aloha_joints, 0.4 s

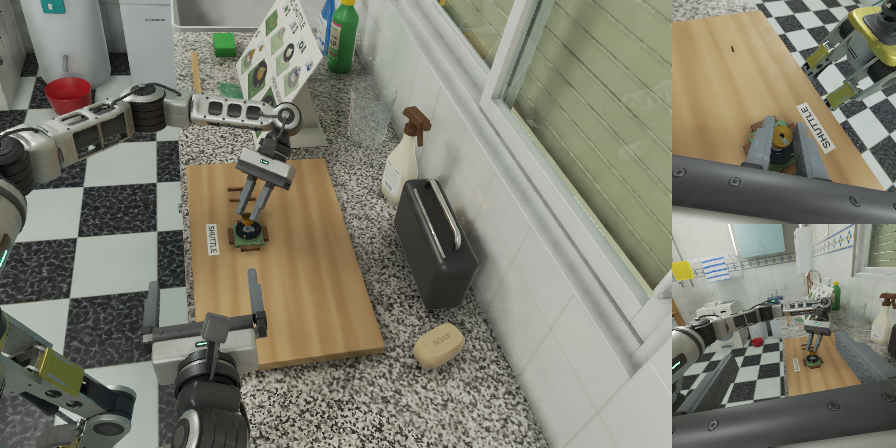R joints 58 32 -13 98 124 -82 143, 417 -106 1227, -11 99 -7, 99 11 8, 110. L joints 85 51 -82 61 -47 106 -102, 462 278 984, -37 -65 -66, -87 49 0, 23. Torso joints 376. Base. Camera 481 -556 1798, 14 70 -70, 99 -8 11
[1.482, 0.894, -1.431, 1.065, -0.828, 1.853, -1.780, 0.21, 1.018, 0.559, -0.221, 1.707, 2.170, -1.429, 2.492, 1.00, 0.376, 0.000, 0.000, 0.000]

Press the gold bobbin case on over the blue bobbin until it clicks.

[1.482, 0.890, -1.434, 1.064, -0.838, 1.854, -1.786, 0.00, 1.018, 0.559, -0.221, 1.707, 2.171, -1.429, 2.491, 1.00, 0.376, 0.000, 0.000, 0.000]
